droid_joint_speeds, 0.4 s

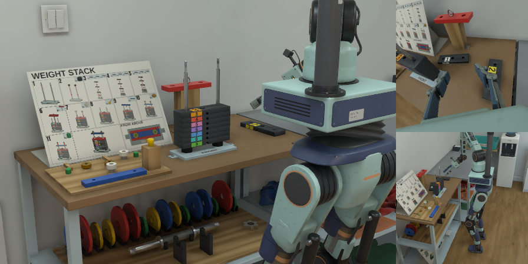R joints 45 46 -4 129 -84 -55 7, 446 -140 124, 67 43 -60, 54 -84 -1, 75. Torso joints 430. Base. Camera -852 1012 502, 79 -55 -27, -57 -82 0

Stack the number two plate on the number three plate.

[0.07, 0.23, 0.06, 0.02, 0.86, -0.02, -0.29, 0.46, 0.000, 0.000, 0.000, 0.000]
